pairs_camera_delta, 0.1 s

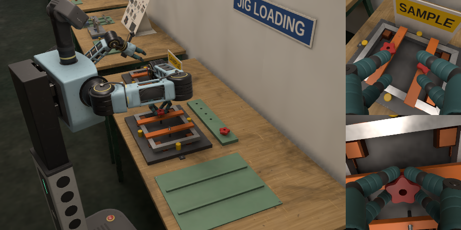R -61 -23 1688, 4 85 53, 97 -16 19, 4, tips 19 -11 128, 19 9 126, -19 21 131, -19 -23 131. L -181 -325 1946, 55 23 80, 72 34 -60, 31, tips 19 24 131, 19 -24 131, -19 -24 131, -19 27 131. Base. Camera 966, -4 -84 -54

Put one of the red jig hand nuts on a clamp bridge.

R: position x=+0 y=+0 z=+0 grip=-1 thumb thumb_x=+0 thumb_y=+0 thumb_z=+0 index index_x=+0 index_y=-2 index_z=-1 middle middle_x=+0 middle_y=-16 middle_z=-6 ring ring_x=+0 ring_y=+18 ring_z=-7 | L: position x=+0 y=+0 z=+0 rotation rx=+0.0 ry=+0.0 rz=+0.0 grip=+1 index index_x=+0 index_y=-1 index_z=+0 ring ring_x=+0 ring_y=+0 ring_z=+1 | base forward=+0 left=+0 turn_left=+0.0
